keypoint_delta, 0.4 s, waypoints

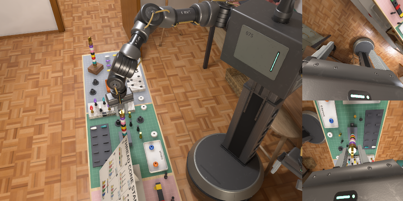R -137 923 769, 0 100 0, -92 0 -39, 32. L 424 758 347, 0 100 0, -63 0 78, 110. Camera 1160, 0 74 67, 100 0 0

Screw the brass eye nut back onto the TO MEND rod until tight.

R500499500472501528527501473 L500500500
